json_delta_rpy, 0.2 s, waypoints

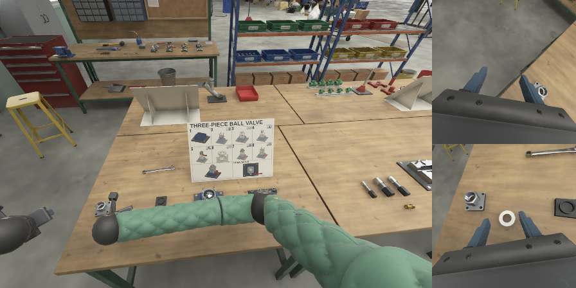R 500 388 59, 61 31 -73, 45 -89 0, 62. L 429 623 147, 51 48 -72, 68 -73 0, 70. Base. Head 0 42. Camera 142 10 765, 74 0 -67, 0 -100 1

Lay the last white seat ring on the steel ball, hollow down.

{"right": {"position": {"x": 4.6, "y": 0.4, "z": -9.8}}, "left": {"position": {"x": 0.2, "y": -0.1, "z": 0.0}}, "head": {"pan": 0.0, "tilt": -0.1}}
